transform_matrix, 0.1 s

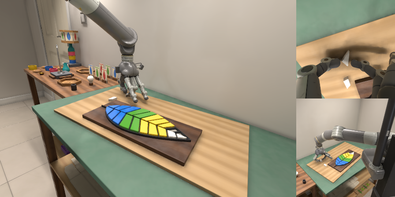R 511 494 26, 1 -4 -100, 34 -94 4, 28, tips 0 -26 158, 30 125 157, 0 24 160, -30 123 159. Base. Camera 356 -275 339, 31 87 -39, 95 -31 6
matrix: 0.942 0.336 0.012 0.511 0.337 -0.941 -0.038 0.494 -0.001 0.040 -0.999 0.026; gripper: 0.028; thumb: 0.000 -0.026 0.158; index: 0.030 0.125 0.157; middle: 0.000 0.024 0.160; ring: -0.030 0.123 0.159
base: 0.000 0.000 0.000

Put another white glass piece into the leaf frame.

gripper: 0.020; thumb: 0.000 -0.022 0.158; middle: 0.000 0.020 0.160; ring: -0.030 0.125 0.157
